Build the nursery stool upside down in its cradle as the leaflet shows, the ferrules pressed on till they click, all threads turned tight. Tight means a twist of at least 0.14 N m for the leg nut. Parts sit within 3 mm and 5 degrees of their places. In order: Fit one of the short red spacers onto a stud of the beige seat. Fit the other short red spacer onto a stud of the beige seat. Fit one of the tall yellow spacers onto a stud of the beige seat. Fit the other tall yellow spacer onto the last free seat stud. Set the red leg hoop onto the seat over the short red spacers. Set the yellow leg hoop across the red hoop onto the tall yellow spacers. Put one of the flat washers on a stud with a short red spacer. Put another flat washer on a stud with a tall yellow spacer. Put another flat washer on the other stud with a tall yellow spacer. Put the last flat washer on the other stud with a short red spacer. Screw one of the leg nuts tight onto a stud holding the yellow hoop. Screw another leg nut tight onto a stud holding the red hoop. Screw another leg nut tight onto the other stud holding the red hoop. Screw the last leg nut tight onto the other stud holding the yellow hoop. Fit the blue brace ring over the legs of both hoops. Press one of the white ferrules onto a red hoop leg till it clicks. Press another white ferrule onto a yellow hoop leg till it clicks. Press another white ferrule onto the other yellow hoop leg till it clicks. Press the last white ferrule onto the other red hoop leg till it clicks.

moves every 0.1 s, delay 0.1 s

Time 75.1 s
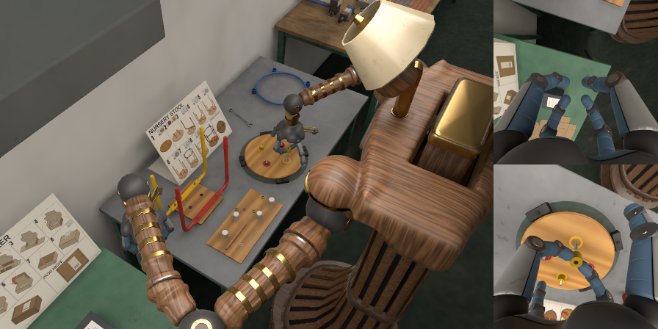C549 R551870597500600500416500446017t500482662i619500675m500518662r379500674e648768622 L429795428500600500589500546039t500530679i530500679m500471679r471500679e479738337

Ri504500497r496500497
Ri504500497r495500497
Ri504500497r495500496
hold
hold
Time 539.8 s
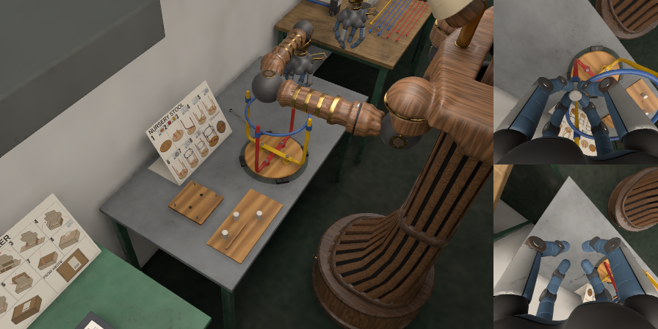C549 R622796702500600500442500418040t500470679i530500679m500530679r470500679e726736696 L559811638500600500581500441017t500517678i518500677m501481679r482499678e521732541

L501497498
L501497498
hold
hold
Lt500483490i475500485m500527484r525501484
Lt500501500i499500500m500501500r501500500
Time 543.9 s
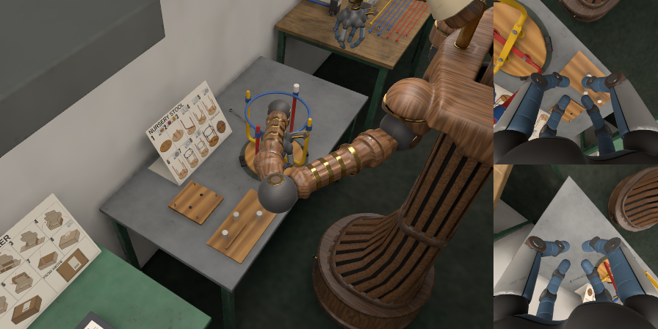C549 R622795702500600500442500418040t500470679i530500679m500530679r470500679e726736696 L530827535501600501581500441040t500529679i530500679m500470679r470500679e524737433

L485547478
L485547481
L486547482
R501499499 L486547482e508522495
L486547483e507521497
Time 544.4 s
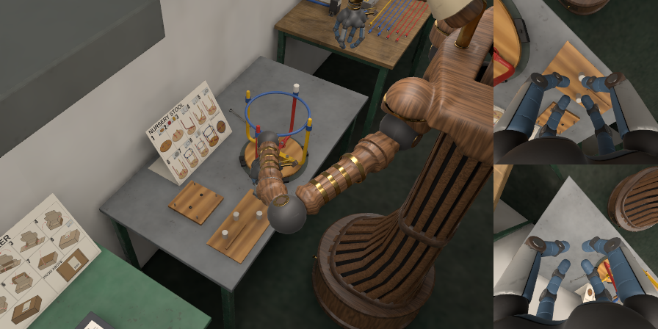C549 R622796702500600500442500418040t500470679i530500679m500530679r470500679e726736696 L522854524501600500581499441040t500529679i530500679m500470679r470500679e531750425

L489542486e506521500
L493533490e505519501
L496521494e502512502
L499508498
L500500500
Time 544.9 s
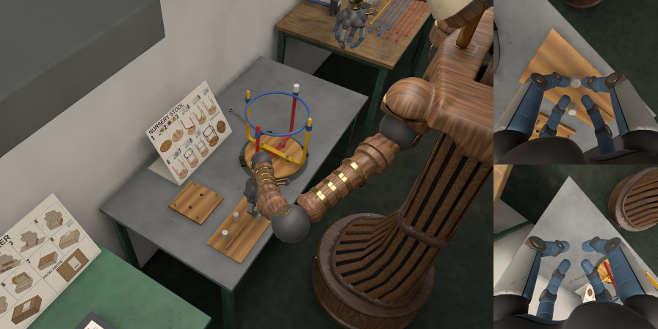C549 R622796702500600500442500418040t500470679i530500679m500530679r470500679e726736696 L517873518501600500581499441040t500529679i530500679m500470679r470500679e534760424

hold
hold
L501508499
L501517499
L500521499
L500520499
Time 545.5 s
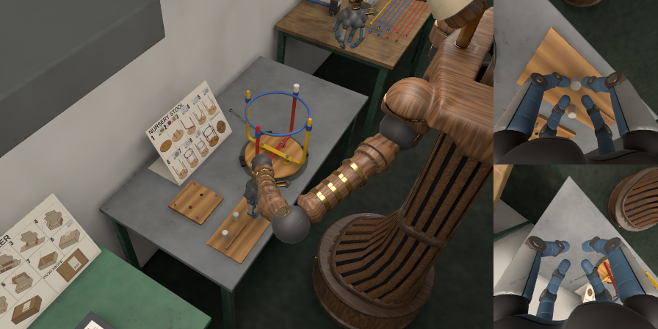C549 R622796702500600500442500418040t500470679i530500679m500530679r470500679e726736696 L517876518501600500581500441040t500529679i530500679m500470679r470500679e535763425

L501516499
L501510500
L501504500
hold
hold
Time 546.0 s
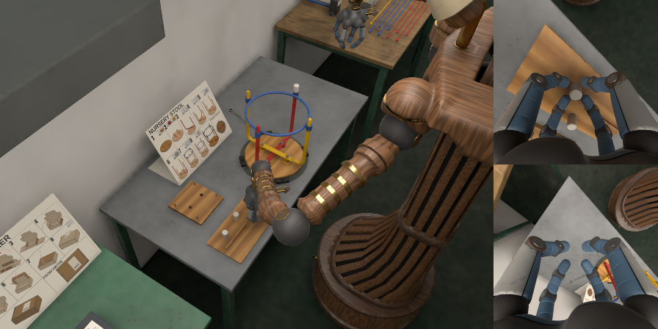C549 R622795702500600500442500418040t500470679i530500679m500530679r470500679e726736696 L517884518500600500581500441040t500529679i530500679m500470679r470500679e535768426

L500500499t500498500i497500500m500503500r503500500
Lt500495500i495500500m500505500r505500500
Li495500500r505500500
Lt500495500i495500500m500505500r505500500
Lt500496500i495500500m500505500r506500500
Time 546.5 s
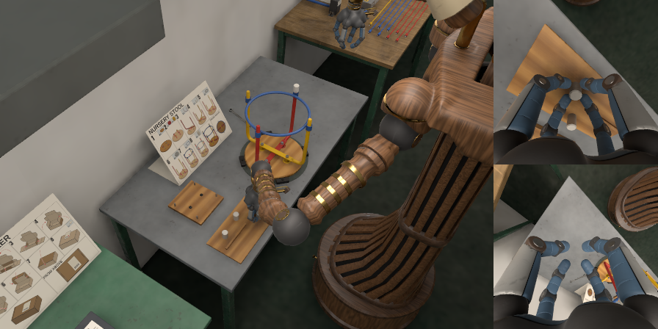C549 R622796702500600500442500418040t500470679i530500679m500530679r470500679e726736696 L517884518500600500581500441029t500524679i524500679m500475679r475500679e536768426

Lt500496500i495500500m500505500r506500500
Lt500495500i495500500m500505500r506500500
Li494500500m500505500r506500500
Lt500495497i490500495m500510495r510500494
Lt500482488i472500481m500528481r529500480
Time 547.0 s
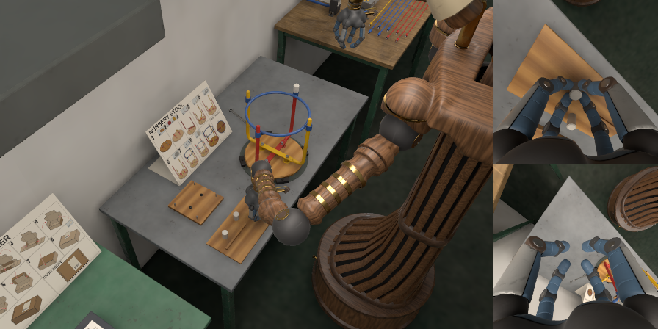C549 R622795702500600500442500418040t500470679i530500679m500530679r470500679e726736696 L517884518500600500581500441021t500520680i520500680m500479680r480500681e536768426

Lt500471479i457500465m500542466r543500465
Lt500468476i454499461m499544462r546500461
L501497500t500469477i455499462m499544464r545500462
L501487499
L500476500t500470478e495484499
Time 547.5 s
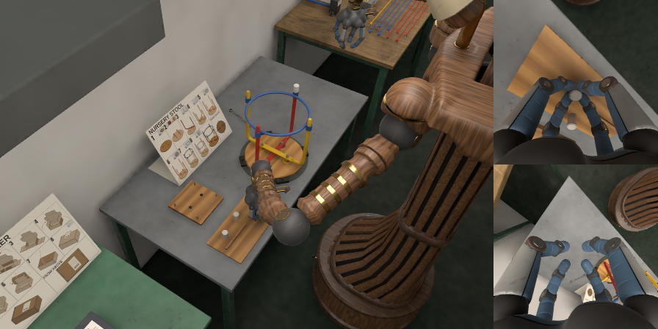C549 R622796702500600500442500418040t500470679i530500679m500530679r470500679e726736696 L517883518500600500581500441017t500518677i519501678m501481678r482500678e536768426

L497465505e492479501
L492457511e489477505
L487457519e484478513
L482461525e480480522
L478465531
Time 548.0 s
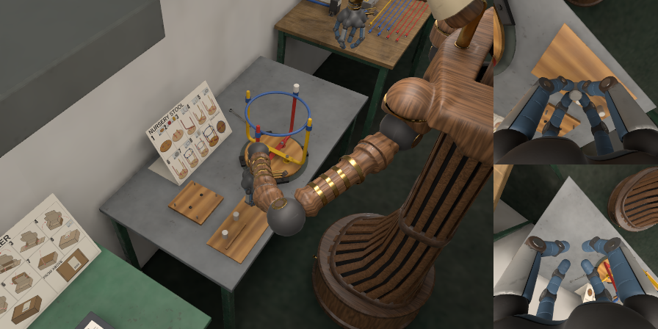C549 R622796702500600500442500418040t500470679i530500679m500530679r470500679e726736696 L512863525500600500581500441017t500518677i519501678m501482678r482500678e531756427

L476468533
L477470534
L477470534e481487533
L478469534e482484533
L479468535
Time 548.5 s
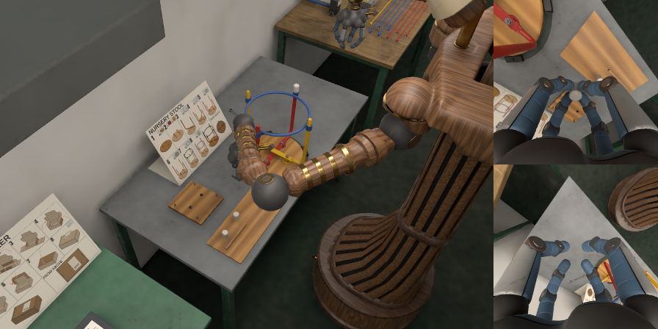C549 R622796702500600500442500418040t500470679i530500679m500530679r470500679e726736696 L499845544501600500581500441017t500518677i519501678m501482678r482500678e520748443

L481467535i455498462r545502463
L483467535
L486465534e488482535
L490464535
L496465537
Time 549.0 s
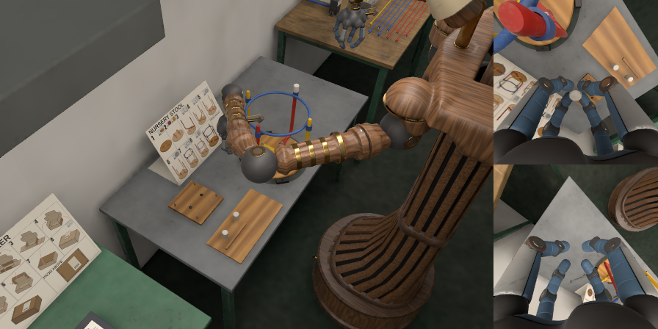C549 R622796702500600500442500418040t500470679i530500679m500530679r470500679e726736696 L490826564501600500581499441017t500518677i518500678m500482678r482500678e513740461

L502468538
L505470540e493486541
L508472542e495486543
L511474542e497489543
L513475542e499489543
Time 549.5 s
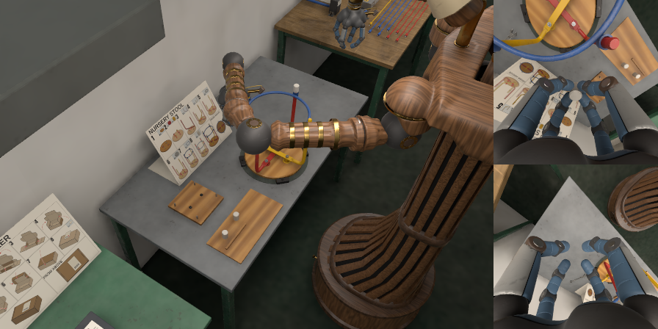C549 R622795703500600500442500418040t500470679i530500679m500530679r470500679e726736696 L492809587501600500581499441017t500518677i518500678m500482678r482500678e509731481

L514476542e501489543
L515477543e503490544
L515477543e505491545
L516479543e507492545
L515482543
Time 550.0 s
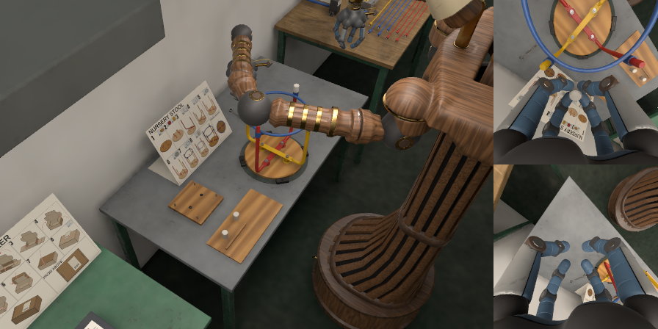C549 R622796703500600500442500418040t500470679i530500679m500530679r470500679e726736696 L499797612501600500581499441017t500518677i518500678m500482678r482500678e510725505

L515487541
L511499530m498544464
L506510517
L503509505
hold
